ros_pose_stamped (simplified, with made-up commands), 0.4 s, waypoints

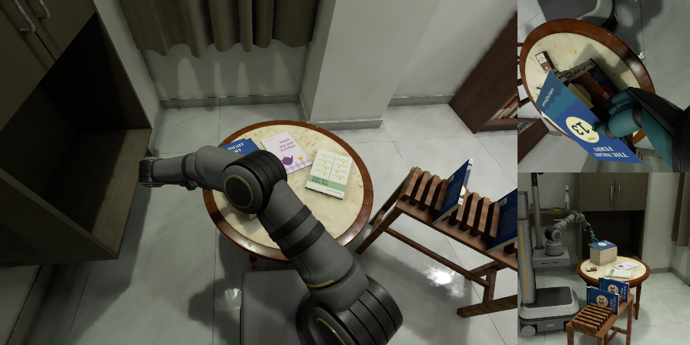R 462 232 634, 50 -86 -7, -3 6 -100, 6, tips 12 30 104, 20 48 105, 6 48 105. Base. Camera 14 156 1231, 60 -3 -80, -5 -100 0
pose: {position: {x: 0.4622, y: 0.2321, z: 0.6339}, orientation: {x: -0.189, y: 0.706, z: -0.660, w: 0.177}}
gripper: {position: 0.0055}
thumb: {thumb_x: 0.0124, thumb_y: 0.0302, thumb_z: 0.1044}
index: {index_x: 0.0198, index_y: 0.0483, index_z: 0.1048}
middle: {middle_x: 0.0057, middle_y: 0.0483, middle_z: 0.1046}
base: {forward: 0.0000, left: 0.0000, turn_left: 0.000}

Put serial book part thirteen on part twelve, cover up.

pose: {position: {x: 0.4609, y: 0.2334, z: 0.6203}, orientation: {x: -0.190, y: 0.706, z: -0.659, w: 0.177}}
gripper: {position: 0.0000}
thumb: {thumb_x: 0.0132, thumb_y: 0.0413, thumb_z: 0.1003}
index: {index_x: 0.0198, index_y: 0.0445, index_z: 0.1029}
middle: {middle_x: 0.0047, middle_y: 0.0435, middle_z: 0.1029}
base: {forward: 0.0000, left: -0.0001, turn_left: 0.000}
